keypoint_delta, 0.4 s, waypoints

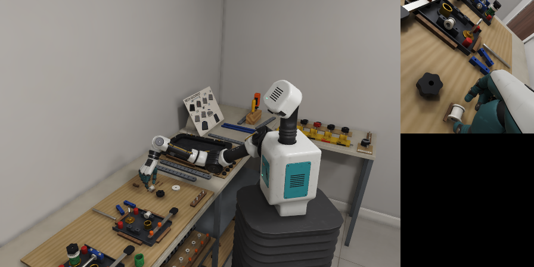R -243 921 1357, 0 100 0, -47 0 -88, 22, tips 16 21 124, 15 73 125, 6 43 74, -10 40 66, -21 39 60. Base. Camera 1773, 1 42 91, 100 -2 0

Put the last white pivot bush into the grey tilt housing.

R503520500496500493502500506t500505500i500496500m500500500r500500499l499500499 B500500500
